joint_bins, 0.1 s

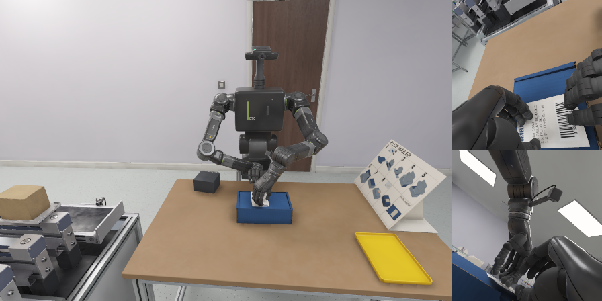R joints 49 17 -108 96 -57 -100 108, 460 -15 111, 91 -3 -40, 40 -1 91, 16, tips 15 31 125, 21 62 125, 4 62 125, -12 63 122, -28 65 109. L joints 61 11 -59 64 67 -70 -23, 546 -5 98, -9 9 -99, -42 90 12, 30, tips 15 -24 124, 21 -70 126, 4 -69 125, -13 -70 121, -27 -72 109. Torso joints 348. Base. Camera 1514 -89 727, -92 -7 -37, -7 100 -3

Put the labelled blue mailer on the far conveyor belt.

124 130 130 131 124 128 125 42 128 128 128 128 128 128 128 128 128 128 128 128 128 128 128 129 126 128 124 129 128 126 93 128 128 128 127 129 128 128 128 128 128 128 128 128 128 128 128 128 128 128
